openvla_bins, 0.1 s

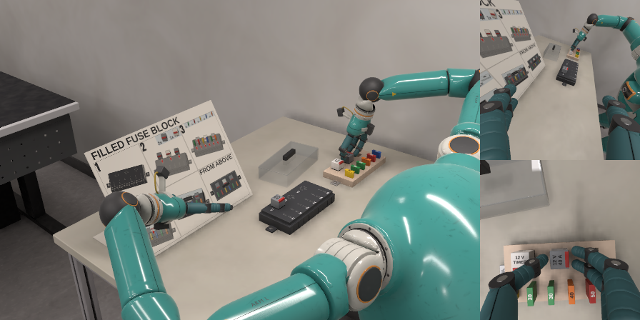R 340 -20 1646, -16 77 62, 67 -38 64, 35, tips 0 -27 145, 12 25 147, -12 25 147. L -94 98 1143, 52 2 85, 85 2 -52, 126, tips 0 75 145, 12 -74 147, -12 -74 147. Base. Camera 814, -4 -88 -47

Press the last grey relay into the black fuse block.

128 128 128 128 128 128 70 128 128 128 128 128 128 128 128 128 128 128 128 128 128 128 255 128 128 128 128 128 128 128 128 128 128 128 128
